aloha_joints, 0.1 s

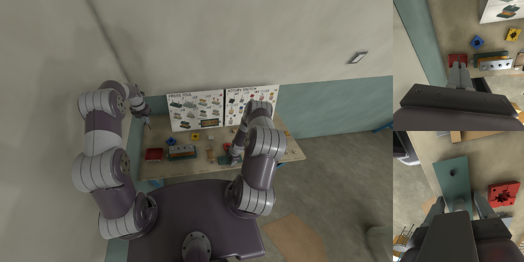R joints 20 48 43 93 0 -5 -110, 337 -292 20, 1 0 -100, 100 -1 1, 72. L joints 4 33 26 67 0 53 159, 544 219 278, 1 0 -100, -31 -95 -1, 4. Torso joints 865. Camera 15 -10 890, 56 -8 -82, -14 -99 0
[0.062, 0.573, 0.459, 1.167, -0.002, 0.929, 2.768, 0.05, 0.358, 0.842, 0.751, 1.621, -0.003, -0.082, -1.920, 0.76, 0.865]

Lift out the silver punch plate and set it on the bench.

[0.062, 0.573, 0.460, 1.167, -0.002, 0.928, 2.768, 0.00, 0.358, 0.819, 0.750, 1.639, -0.003, -0.076, -1.920, 0.76, 0.866]
